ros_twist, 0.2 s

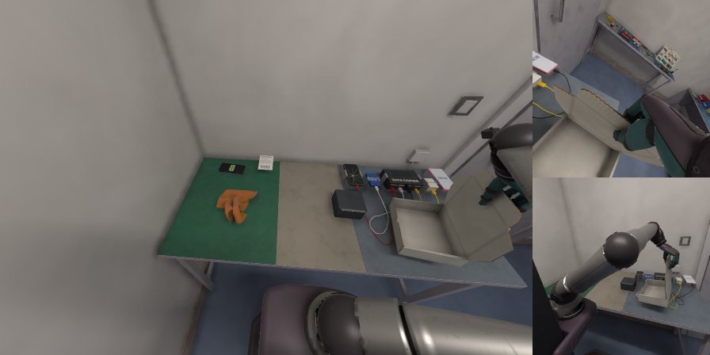R 388 -466 296, 0 0 -100, -15 -99 0, 0, tips 15 38 124, 20 51 126, 4 51 125, -13 50 122, -27 49 110. Base. Camera 21 159 729, 68 7 -73, 10 -100 0

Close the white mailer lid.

twist: {linear: {x: -0.003, y: 0.000, z: -0.106}, angular: {x: 0.00, y: 0.00, z: 0.00}}
gripper: {position: 0.000}
thumb: {thumb_x: 0.000, thumb_y: 0.000, thumb_z: 0.000}
index: {index_x: 0.000, index_y: 0.000, index_z: 0.000}
middle: {middle_x: 0.000, middle_y: 0.000, middle_z: 0.000}
ring: {ring_x: 0.000, ring_y: 0.000, ring_z: 0.000}
little: {little_x: 0.000, little_y: 0.000, little_z: 0.000}
cmd_vel: {linear: {x: 0.000, y: 0.000}, angular: {z: 0.00}}
